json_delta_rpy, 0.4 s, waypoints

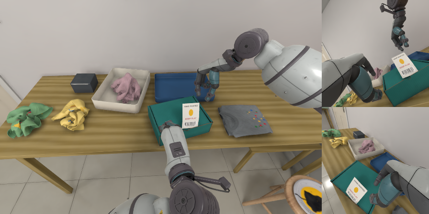R 685 -228 999, -31 16 -94, 87 44 -22, 17, tips 22 30 153, 23 80 154, 8 54 92. L 504 -57 963, 63 13 -76, -75 -16 -65, 32, tips 21 -22 153, 21 -94 154, 9 -54 93. Base. Head -5 46. Camera 200 -7 1436, 70 -6 -72, -8 -100 0

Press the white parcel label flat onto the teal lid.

{"right": {"position": {"x": -3.8, "y": 23.0, "z": 0.4}, "rotation": {"roll": -3.5, "pitch": 6.2, "yaw": -15.6}, "grip": 0.10, "thumb": {"thumb_x": 0.1, "thumb_y": 6.3, "thumb_z": -0.7}, "index": {"index_x": -0.2, "index_y": -3.5, "index_z": -0.6}, "middle": {"middle_x": 0.0, "middle_y": 0.0, "middle_z": 0.3}}, "left": {"position": {"x": 0.7, "y": -0.3, "z": -0.5}, "rotation": {"roll": 0.0, "pitch": 0.1, "yaw": -0.2}, "thumb": {"thumb_x": 0.2, "thumb_y": 0.1, "thumb_z": 0.0}, "index": {"index_x": 0.1, "index_y": -0.5, "index_z": -0.2}, "middle": {"middle_x": 0.0, "middle_y": -0.1, "middle_z": 0.1}}, "base": {"forward": -0.2, "left": -0.4, "turn_left": 0.0}, "head": {"pan": 0.2, "tilt": 0.0}}
